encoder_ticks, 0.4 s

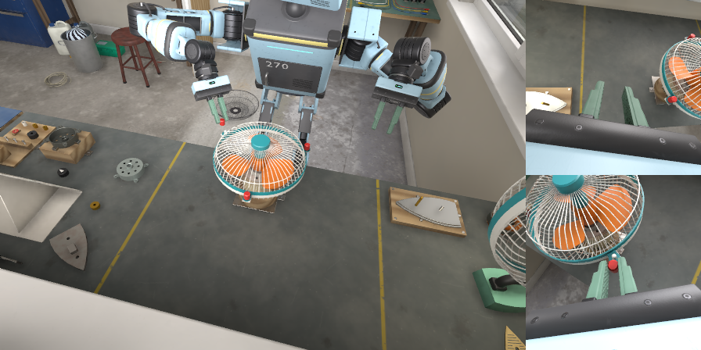R joints 140 56 -100 122 -103 49 35, 546 -149 212, 55 46 -70, 64 -77 1, 16. L joints 95 53 -26 117 -116 98 30, 564 315 296, 69 -15 -70, -21 -98 -1, 30. Torso joints 343. Base. Camera 1233 115 797, -64 -11 -76, -22 97 4
3643,2684,906,3439,878,2602,2444,16,3132,2654,1752,3378,733,3159,2389,30,343,0,0,2048

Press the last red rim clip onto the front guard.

3615,2639,906,3397,851,2588,2456,1,3132,2654,1752,3378,733,3160,2390,30,343,0,0,2048
